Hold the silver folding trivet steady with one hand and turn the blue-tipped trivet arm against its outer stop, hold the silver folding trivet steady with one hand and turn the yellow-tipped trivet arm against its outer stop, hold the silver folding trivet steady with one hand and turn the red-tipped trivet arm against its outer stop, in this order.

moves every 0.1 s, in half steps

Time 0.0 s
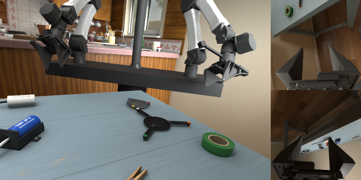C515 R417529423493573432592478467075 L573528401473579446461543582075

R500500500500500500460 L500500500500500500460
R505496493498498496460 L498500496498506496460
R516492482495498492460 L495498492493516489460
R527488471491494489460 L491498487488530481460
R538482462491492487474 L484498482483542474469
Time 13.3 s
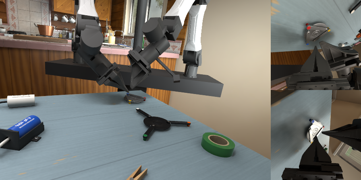C515 R500539391574566485567427510000 L500539395436576490481471406000

R521520476490506499500 L479520496488522501500
R531528468488508499500 L477528494488524499500
R533534466488508499500 L479536496490524499500
R528544479 L484538502494520497500
R521546490 L486528502
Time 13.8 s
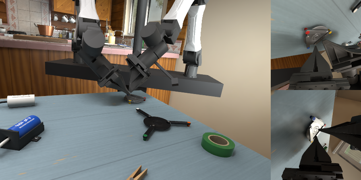C515 R503542389574564481567427512000 L499543395437577492473469409000

R515536494498504502500 L488520503496512500500
R508534497500504502500 L493520507498508500500
R489552509505506511500 L506526513504504498500
R471580525513506523500 L517532526509502493500
R450606544520506534500 L533538559521500488500
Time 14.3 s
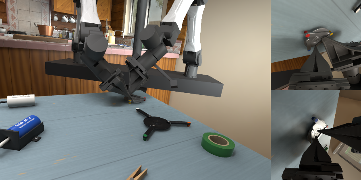C515 R504544388574564480567427513000 L499545395437578493471468410000

R430634560527508545500 L548544593532500484500
R410660580534508557500 L562542606536502480500
R394682594539508566500 L571538611536506478500
R390684599542508568500 L580538604
L582536588534506478500
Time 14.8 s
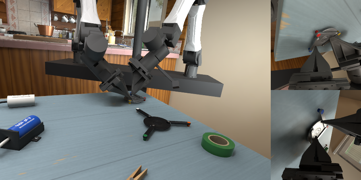C515 R504545389573565481568427512000 L503546400439579496469471409000

L582534571530508481500
L581530560526510483500
L582526547524510483500
L582520531518510484500
L574518510517508486500
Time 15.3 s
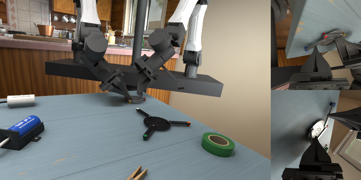C515 R504545389573565481568428512000 L508546402439579502464475410000

L565518491513508489500
L558516478509504489500
L549516468505502489500
L539516468501500490500
L533514468497498488500
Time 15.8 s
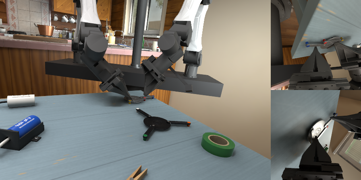C515 R504545389573565481568428512000 L513546400438578508462479410000

L531514468
R396674594539508564500 L531514470
R406660583535508559500 L526512479495496489500
R419642571530508551500 L521508490495496490500
R432622560525506542500 L519508492
R443606551522506536500 L519506492495494490500
R447602548522506534500 L519506490
hold
L519506490
hold
R449600548522506534500 L517504492
R465566532515504523500 L511492509499494492500
R483526514507502509500 L504480520499494494500
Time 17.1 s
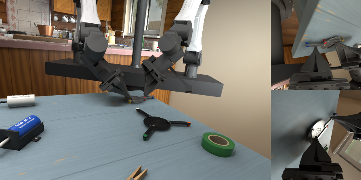C515 R504544388574565480567427513000 L513546400438578510460480410000

R496488502500500504500 L495470511490494499500
R504460496496500502500 L487460493477492507500
R500466500491498509500 L482456482463490510500
R492478503484496518500 L483456472453486513500
R490480503473490525500 L482456468447484512500
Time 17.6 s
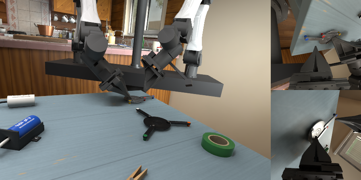C515 R504543389573566480568428513000 L512542402436577501463471412000

R489480505463486528500 L482454466443484508500
R489478507459484533500 L480456462442482504500
R487476509460482535500 L480462462440482503500
R490470501458482535500 L482480464443480496500
R495462490457480533500 L488498467447480490500
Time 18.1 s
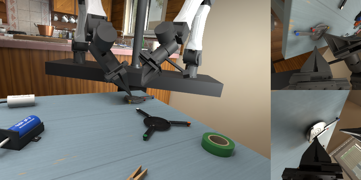C515 R504540389565571473576442531000 L509538400435573477467447422000

R494458487457480533500 L489506469448480486500
R496454484457480533500 L489510471450482481500
R498452480459480533500 L492516479453484479500
R500450478459478533500 L494514485459490478500
R504456477463480528500 L494510487468494483500
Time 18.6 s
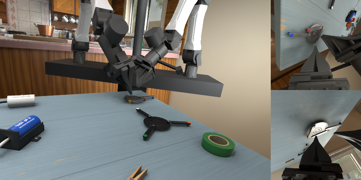C515 R504538389556576466580463548000 L505540399443570457465432435000

R502468482471482525500 L495508489476496487500
R503482488478486521500
R501492492486490516500
R503492494 L499500494
R503492494
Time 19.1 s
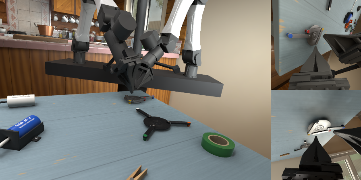C515 R504537388551578462579476557000 L505541398448569450463429440000

hold
hold
R523502489500498496500 L482502486494504503500
R539512486501500488500 L469506473495508507500
R540518481502500486500 L464512468495508509500
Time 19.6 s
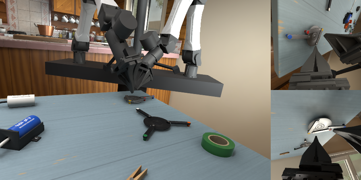C515 R505536386551577461579477558000 L504542397448569450463429441000

R536528484 L464514466
R527532491505500489500 L468510469
R519526494505500491500 L475508475
R516518496503502494500 L480510482
R510516499504500496500 L489514489498504502500
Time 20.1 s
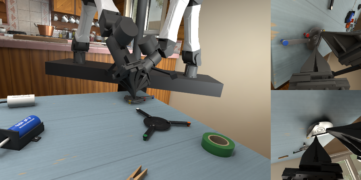C515 R507541386552576463578474556000 L502546394446568451463428441000

R499526508506500501500 L507534509507502493500
R484538516509500507500 L528556531519500486500
R453548515510500515500 L548574549528500477500
R425554514511496523500 L566594569539498470500
R414548522509486525500 L588612589548498463500
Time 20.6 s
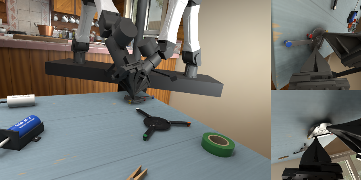C515 R504542386551578463579475557000 L502548395447569452461429441000

R413536530508474521500 L611630611559496453500
R416530539506460519500 L631648632569496446500
R417530549504452518500 L649660651578494439500
R422528557502448516500 L650662655578494439500
R433526564499444512500 L650662655
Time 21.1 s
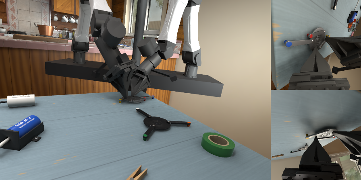C515 R498542386557576469566480572000 L504549395448571452460431440000

R439522571497444508500
R448516580497444506500
R465510586494444505500
R486504588492444501500
R501502586494450499500
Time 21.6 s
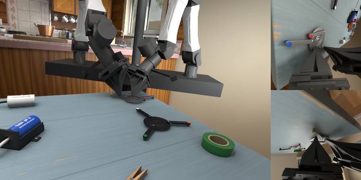C515 R493542393563575478544489589000 L504549395448571452460431440000

R511500581498458496500
R514500573
R513502567508478497500
R511502561
R514500553 L641654647576494443500
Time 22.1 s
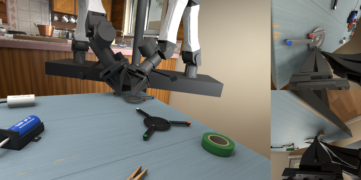C515 R493543398564574481535494594000 L504549395448571452460431440000

R512496535510490497500 L621638628567494450500
R508498519506494499500 L598620604554496460500
R506498515506496499500 L573598580543496469500
R506500515508496501500 L555580562534496476500
R506500515 L555578558532496476500
L556578556
R506500515
hold
R506496513506496499500
R502472502504494498500
R497450490502492496500
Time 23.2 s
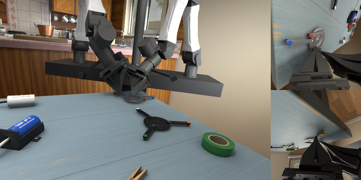C515 R493543397564575482535493594000 L502548395446569452462429441000

R495452494506484497500
R498462504510476497500
R505472510514466498500
R512480517520458498500
R527488523522450500500
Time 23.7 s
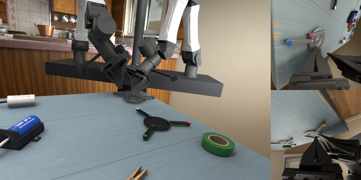C515 R493536396566575490525491596000 L502548395446569452462429441000

R535498528524444499500
R538506534526444501500
R538508534526444501500
R544508531526444501500
R547508529524444501500
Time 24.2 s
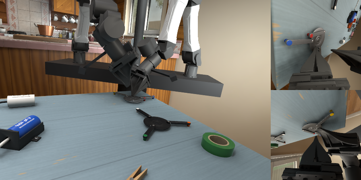C515 R501535393566574512499484599000 L502548395446569452462429441000

R545512525522450502500
R539514522520458502500
R530516519516468500500
R524518513512476501500
R516514514510484499500
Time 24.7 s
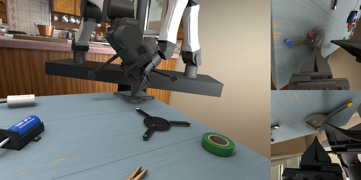C515 R509535391561574529478481596000 L502548395446569452462429441000

hold
hold
hold
R515508510498498496500 L573598577541498467500
R525508505491500495500 L589616593548498461500
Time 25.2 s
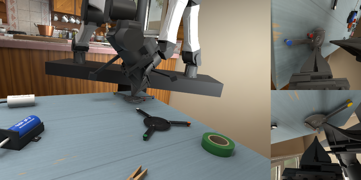C515 R509535392560573532476479595000 L502548395446569452462429441000

R523520510490500497500 L605630611557498453500
R519522512490500499500 L621644628565498447500
R519516504490500499500 L637656644572496442500
R514514496492502501500 L650664659578496437500
R506518495494502503500 L652664660580496437500
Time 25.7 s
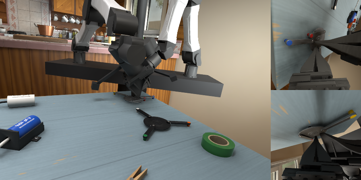C515 R510544396559574533475477594000 L503549395447570452460430441000

R502528500496502504500 L652664660
R498530500496500504500 L648662659
R497530494
R515526476490500501500
R533522452482502498500
R547510430473510495500
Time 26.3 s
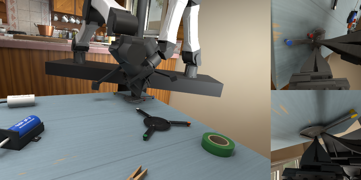C515 R511544395559574532476478594000 L504549396448571452460431440000

R551498418469520491500
R547490416467530492500
R539484413467538492500
R523486415469548495500
R509486419472554499500
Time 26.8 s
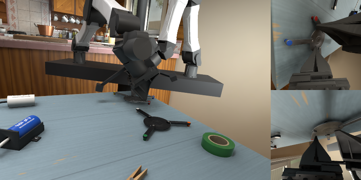C515 R516544387564575519488485598000 L504549396448571452460430440000

R497492418472560503500
R485498415473566507500
R467504417475570511500
R449510421479574514500
R434518433484576518500
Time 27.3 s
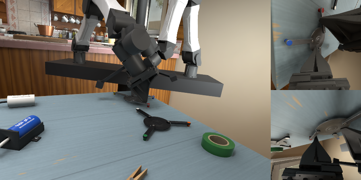C515 R515543382565576498516489598000 L504549396448571452460430440000

R418526447490576523500
R400540469497568530500
R380554489506560538500
R371562502513548541500
R367568515519538542500
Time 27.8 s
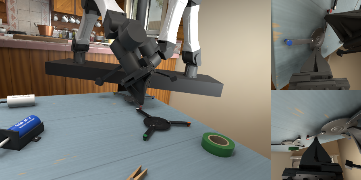C515 R511543377560576477541495591000 L504549396448571452460430440000

R374568522
R394564528520522536500 L644658653578496439500
R432550526517512526500 L623642633569496448500
R462536520512508517500 L600622608558498457500
R470534521512506517500 L577600582545498467500
R470536523514504517500 L563584563535500472500
L559580560533500474500
hold
R466538522
hold
R470530519512504515500 L559580560533500472500
R491496513507504509500 L539554540522500481500
R513456507502504504500 L518526518511500491500
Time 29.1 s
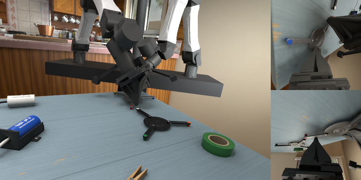C515 R508543376558577475545495589000 L502548395446569452462429441000

R508428503500502502500 L509502507506500495500
R494406503498498498500 L504484504504502496500
R464396516498494496500 L513474511505504493500
R430390536502490496540 L526466519507506489540
R400386543502490496540 L545448527507508489540
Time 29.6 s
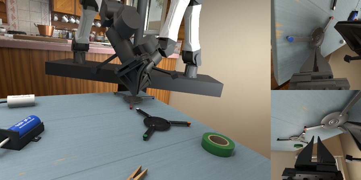C515 R505533378558578476544494589021 L503545396447570453461430440011

R373398548502490498540 L568438537509510489540
R360418546502492498540 L591438544509508489540
R360434548504492500524 L608444548511508489535
R374450548504492498500 L612452550511508491500
R394460544502494498500 L614462552
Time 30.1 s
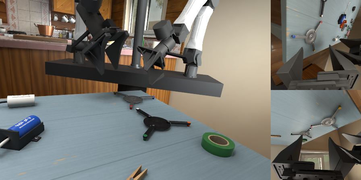C515 R481519383558577475545494589075 L516529398446569452462429441075

R420470537 L608474550509508491500
R443478530502496498500 L596486546509508493500
L577500538507506493500
L560512530507504493500
R494490517 L539518524
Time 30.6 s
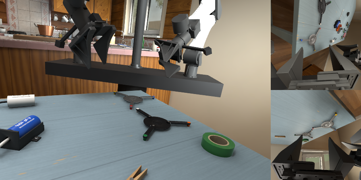C515 R472517385558578476545494589075 L531522401446567450463427442075

R496490517
hold
hold
hold
hold
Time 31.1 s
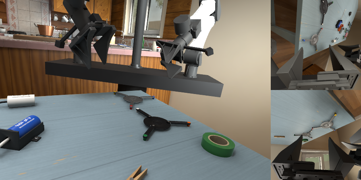C515 R472518385558578476545494589075 L532523402446569451462429441075

hold
hold
hold
hold
hold
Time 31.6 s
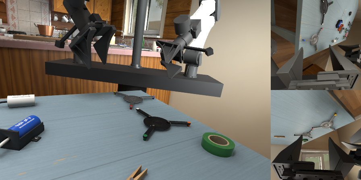C515 R472518385558578476545494589075 L532523402446569451462429441075

done
